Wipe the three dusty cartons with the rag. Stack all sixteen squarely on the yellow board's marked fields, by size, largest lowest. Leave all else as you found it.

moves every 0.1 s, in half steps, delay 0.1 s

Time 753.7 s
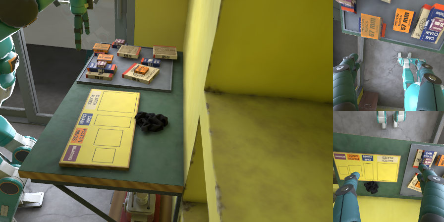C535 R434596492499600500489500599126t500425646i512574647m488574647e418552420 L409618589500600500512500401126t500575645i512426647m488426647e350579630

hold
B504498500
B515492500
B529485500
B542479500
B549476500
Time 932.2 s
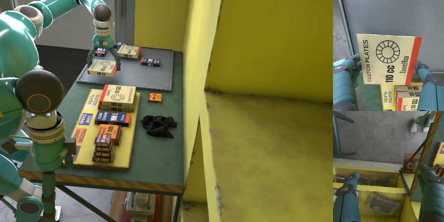C535 R455622350499600500489500599126t500425646i512574647m488574647e384581335 L446643536500600500600500493112t500564647i512436647m488436648e410588601

L542462403500496500500e607508430
L544480401500496500500e599508421
L545492400500496500500e588506418
L546500398500496500500
L545502400500496497500
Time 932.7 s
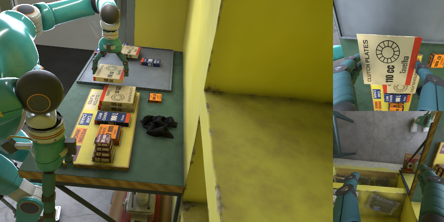C535 R455622350499600500489500599126t500425646i512574647m488574647e384581335 L458638509499600500600501497112t500564647i512436647m488436648e436590579

L540504411500496497500
L532504425
L523506450499498499500
L515506467
L507504484
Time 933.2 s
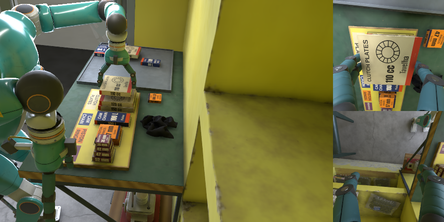C535 R455622349499600500489500599126t500425646i512574647m488574647e384581335 L466640491500600500600500500112t500564647i512436647m488436648e446591562

hold
hold
hold
hold
L500514500
L500528500500498500500
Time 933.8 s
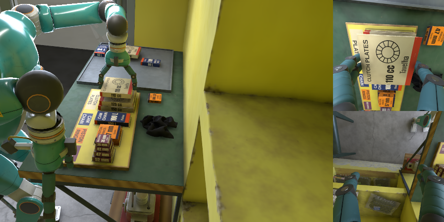C535 R455622349499600500489500599126t500425646i512574647m488574647e384581335 L466641491500600500600500500112t500564647i512436647m488436648e446592562

L499526501
L500514500
L500506500
hold
hold
L500500500
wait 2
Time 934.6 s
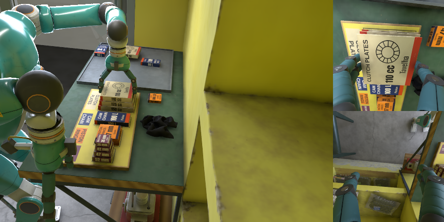C535 R455622349499600500489500599126t500425646i512574647m488574647e384581335 L466644491500600500600500501115t500566646i512434647m488434648e446594562

L500500500
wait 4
Lt500489502i500511502m500509502
L500502500t500497501i500503501m500503501
L500504500t500501500i500499500m500499500
Lt500502500i500498500m500498500
Lt500503500i500497500m500497500
Lt500504500i500495500m500496500
Lt500506500i500495500m500494499
Li500496500m500497499
Lt500503499m500498499
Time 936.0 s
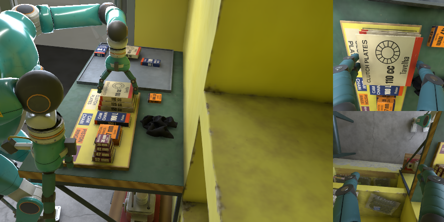C535 R455622349499600500489500599126t500425646i512574647m488574647e384581335 L466645491500600500600500501126t500574646i512427647m488428647e446594562

hold
Lm500499500
L500498500
L500496500
L500488500
L500476503
L498460511500496500500
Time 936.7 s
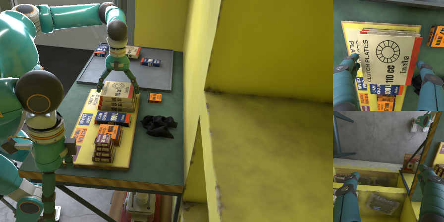C535 R455622349499600500489500599126t500425646i512574647m488574647e384581335 L466643491500600500600500501126t500574645i512427647m488427647e446593562

L492452526500490500500
L482462554500480500500
L471480583500470500500
L469494597499464501500
L469500600500464503500
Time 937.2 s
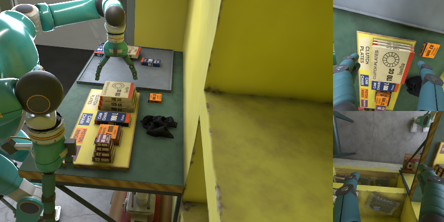C535 R455622349499600500489500599126t500425646i512574647m488574647e384581335 L461634505501600500598499518126t500574645i512427647m488427647e437589577

L469504597501464501500
L469506594501464501500
L468508596500464500500
L468508599500464500500
L469508597501464501500e400480560
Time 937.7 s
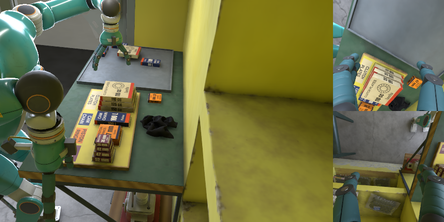C535 R455622349499600500489500599126t500425646i512574647m488574647e384581335 L453636531501600500587500550126t500574645i512427647m488427647e414587598

L468510596500464503500e398476547
L468510596499464501500e392474539
L469510597500464500500e389470530
L469510597500464500500
L469510597500464500500
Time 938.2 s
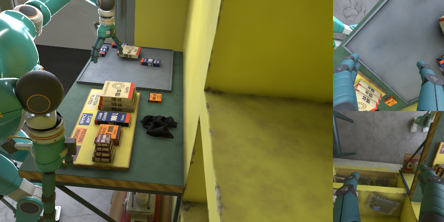C535 R455622350499600500489500599126t500425646i512574647m488574647e384581335 L444638558500600500565500576126t500574645i512427647m488427647e385579608

L469512597501464501500
L470512596501464501500
L469512597500464500500
L469514597501464499500
L469514597501464499500e444480486
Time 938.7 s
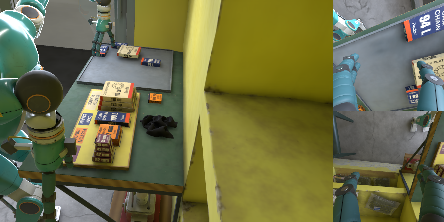C535 R455622349499600500489500599126t500425646i512574647m488574647e384581335 L435641584500600499535501594126t500574645i512427647m488427647e363571606

L469514594501466501500e456488489
L473514584501470501500
L477516569501474501500
L485514549500482500500
L491510530501490499500
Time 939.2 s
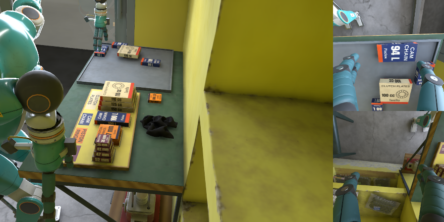C535 R455622350499600500489500599126t500425646i512574647m488574647e384581335 L428645606500600500508500600126t500574645i512427647m488427647e356568603

L495506514501494499500
hold
hold
hold
hold
L501510501t500498500i500501500m500501500
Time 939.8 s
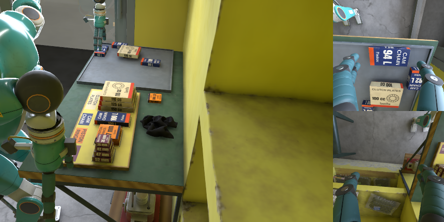C535 R455622349499600500489500599126t500425646i512574647m488574647e384581335 L427646609500600500504500600126t500574645i512427647m488427647e355567603

L500524503t500494502i500504501m500504501
L500536503t500498500i500503500m500503500
L500540500t500494502i500504502m500504502
L500530500t500501499i500500499m500500499
L500520500
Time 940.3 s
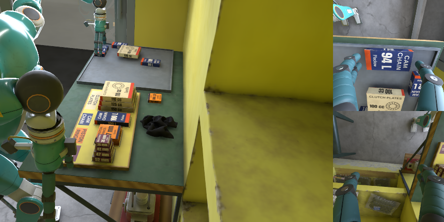C535 R455622350499600500489500599126t500425646i512574647m488574647e384581335 L427654609500600500504500600121t500569647i512431648m488431648e358568604

L500510500i500499499
hold
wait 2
Lt500491500i500509500m500509500
Lt500487500i500512500m500513500
Li500511500m500512500
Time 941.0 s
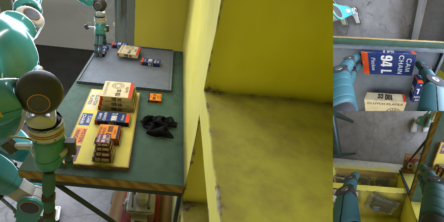C535 R455622349499600500489500599126t500425646i512574647m488574647e384581335 L427656609500600500504500600115t500567646i512434647m488435647e358569604

Lt500493500i500504500m500505500
Lt500498502i500503501m500504501
Lt500490503i500509502m500509502
Lt500484503i500514502m500515502
Lt500483503m500514502
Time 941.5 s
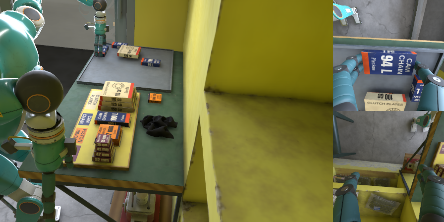C535 R455622349499600500489500599126t500425646i512574647m488574647e384581335 L427656609500600500504500600105t500562647i512440647m488440647e358569604

Lt500480501i500516501m500516501
hold
Lm500517501
hold
L500498500
hold
L500492500
L500478500
L504466487500504500500
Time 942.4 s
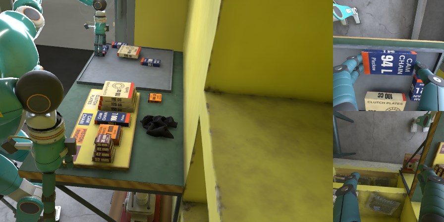C535 R455622350499600500489500599126t500425646i512574647m488574647e384581335 L427654609500600500504500600105t500562646i512441647m488441647e358568604

L509458464500510500500
L517460439500518500500e502506504
L523468414500526500500e519514509
L527474399500530500500
L526478393499530501500
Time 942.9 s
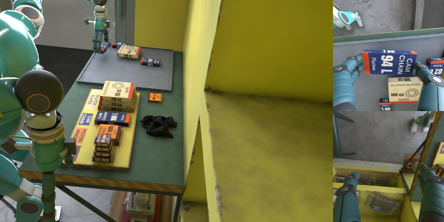C535 R455622350499600500489500599126t500425646i512574647m488574647e384581335 L432645591500600500523499597105t500562646i512441647m488441647e360570605

L526478393499530501500
L526480393500532500500
L528480394500532500500
L529480393499530501500
L528482394499530501500
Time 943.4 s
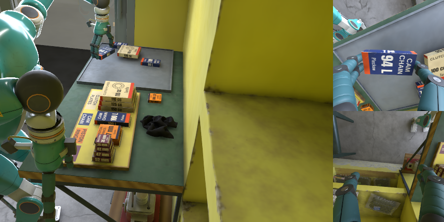C535 R455622350499600500489500599126t500425646i512574647m488574647e384581335 L439639562500600501550500587105t500562646i512441647m488441647e381578608

L526482393499532499500e611530484
L526482393499532499500e615524471
L525482395500530500500e619522458
L525484395499530501500e616520447
L528482394500530500500e611514434
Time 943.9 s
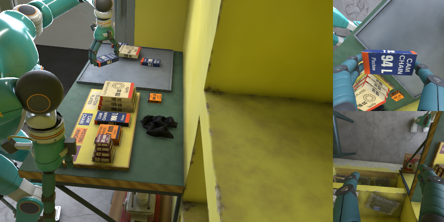C535 R455622350499600500489500599126t500425646i512574647m488574647e384581335 L446635536500600501571499571105t500562646i512441647m488441647e406584602

L528484394500530500500e607510422
L526488393500532500500e596506415
L526494393499532499500
L526498393499530499500
L526500393500530500500
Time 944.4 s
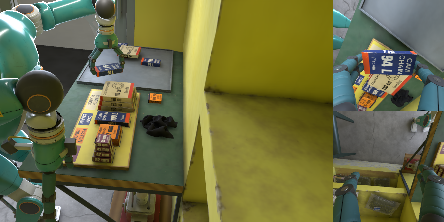C535 R455622350499600500489500599126t500425646i512574647m488574647e384581335 L454632504500600500589500545105t500562646i512441647m488441647e438587575

L526502393500532500500
L526502393499532499500
L528504392499532499500
L528508394499530499500
L527514396499530499500
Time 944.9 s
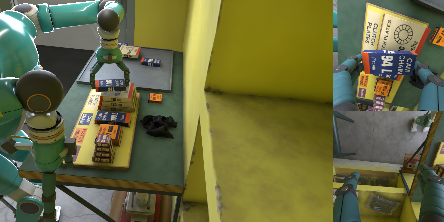C535 R455622349499600500489500599126t500425646i512574647m488574647e384581335 L462633475500600501599500517105t500562646i512441647m488441647e450588547

L523528409499526499500
L516546433499520499500
L511550459499512499500
L508540477499508499500
L504522487
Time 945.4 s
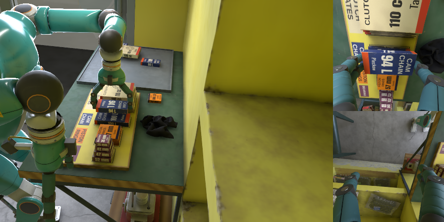C535 R455622350499600500489500599126t500425646i512574647m488574647e384581335 L466643459500600501600500500105t500562646i512441647m488441647e453594531

hold
hold
L501500501
hold
hold
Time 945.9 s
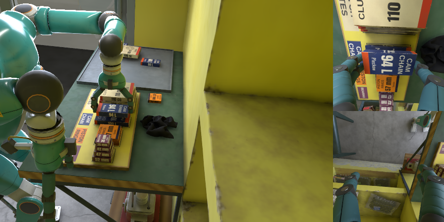C535 R455622350499600500489500599126t500425646i512574647m488574647e384581335 L466645458500600500600500500105t500562646i512441647m488441647e453594531

hold
L499514501
L497526503500502500500
L497526503
L499516501
hold
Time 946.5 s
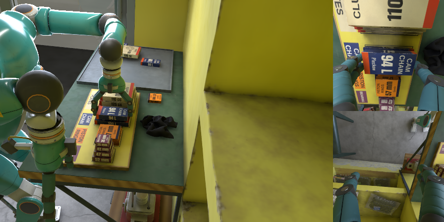C535 R455622350499600500489500599126t500425646i512574647m488574647e384581335 L466649459500600500600500499105t500562646i512441647m488441647e453597531

hold
L500502500t500486502i500511501m500512501
Lt500495501i500504501m500504501
Lt500501500i500499500m500499500
Lt500502500i500498500m500498500
Lt500503500i500497500m500497500
Lt500503500i500496500m500496500
Lt500506500i500493500m500492500
Lt500504500
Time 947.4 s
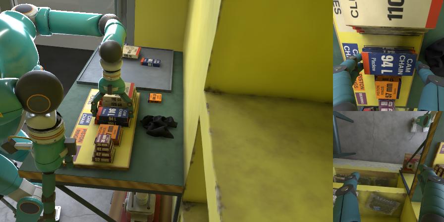C535 R455622349499600500489500599126t500425646i512574647m488574647e384581335 L466650459500600500600500499112t500567646i512437647m488437647e453597531

Lm500496500
hold
hold
L500498500
L500496500
L500492500
